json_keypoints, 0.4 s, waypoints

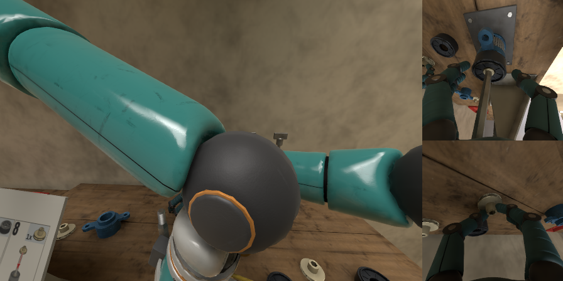R 567 106 28, 27 42 -86, -61 77 19, 20, tips 0 -15 145, 12 12 145, -12 33 147. L 315 70 99, 13 34 -93, -98 19 -7, 79, tips 0 43 147, 12 -47 149, -12 -58 147. Base. Head 3 17. Camera 201 5 373, 96 5 -29, 5 -100 0
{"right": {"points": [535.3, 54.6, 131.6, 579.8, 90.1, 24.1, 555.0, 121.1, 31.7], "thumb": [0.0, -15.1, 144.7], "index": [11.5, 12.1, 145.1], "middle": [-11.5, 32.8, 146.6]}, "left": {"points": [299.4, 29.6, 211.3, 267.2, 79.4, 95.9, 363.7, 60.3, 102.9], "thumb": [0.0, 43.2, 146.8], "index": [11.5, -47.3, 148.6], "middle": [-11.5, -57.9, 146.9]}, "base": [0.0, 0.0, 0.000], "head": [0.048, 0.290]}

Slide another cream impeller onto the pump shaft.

{"right": {"points": [535.1, 54.8, 131.4, 574.9, 96.0, 25.2, 559.4, 115.5, 30.0], "thumb": [0.0, -9.8, 143.2], "index": [11.5, 2.6, 141.3], "middle": [-11.5, 33.0, 146.6]}, "left": {"points": [293.9, 14.8, 236.8, 262.5, 64.4, 121.4, 357.4, 45.6, 128.3], "thumb": [0.0, 46.4, 145.6], "index": [11.5, -45.6, 147.3], "middle": [-11.5, -50.5, 146.9]}, "base": [-0.2, 0.1, 0.000], "head": [0.050, 0.290]}
